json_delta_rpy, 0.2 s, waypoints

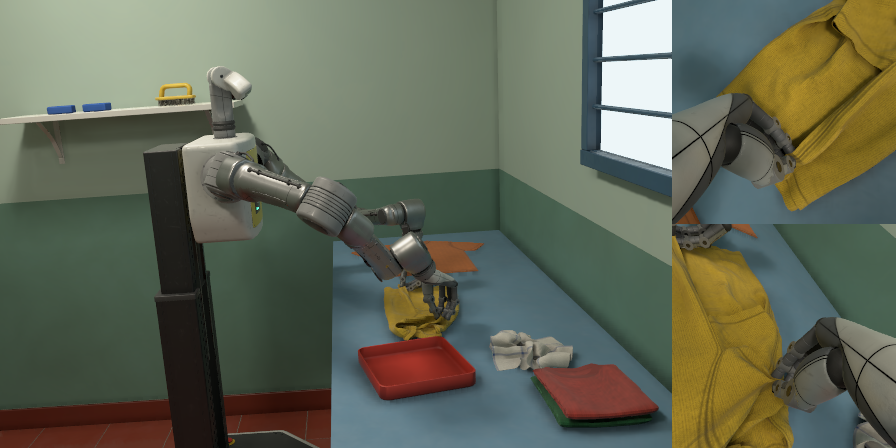R 611 -230 839, 1 0 -100, 79 61 0, 0, tips 18 46 132, 25 61 135, 7 59 134, -11 56 131. L 552 66 828, -59 0 -81, -81 11 58, 0, tips 18 -46 132, 25 -60 135, 6 -59 134, -11 -56 131. Base. Camera 362 -1894 1482, 0 98 -22, 100 -1 -7

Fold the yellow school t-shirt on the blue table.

{"right": {"position": {"x": 3.0, "y": 1.3, "z": -0.3}, "rotation": {"roll": -0.1, "pitch": 0.2, "yaw": 0.5}, "grip": 0.17, "thumb": {"thumb_x": -3.0, "thumb_y": -15.0, "thumb_z": 1.6}, "index": {"index_x": 0.2, "index_y": 10.7, "index_z": 0.0}, "middle": {"middle_x": 0.0, "middle_y": 13.0, "middle_z": 1.3}, "ring": {"ring_x": 0.0, "ring_y": 15.9, "ring_z": 0.6}}, "left": {"position": {"x": 9.1, "y": -0.1, "z": 0.1}, "rotation": {"roll": 0.1, "pitch": -0.7, "yaw": 0.0}, "grip": 0.18, "thumb": {"thumb_x": -3.0, "thumb_y": 15.7, "thumb_z": 1.5}, "index": {"index_x": 0.0, "index_y": -11.0, "index_z": 0.1}, "middle": {"middle_x": 0.0, "middle_y": -12.7, "middle_z": 0.9}, "ring": {"ring_x": -0.6, "ring_y": -12.3, "ring_z": -0.5}}, "base": {"forward": 0.0, "left": -0.1, "turn_left": 0.0}}
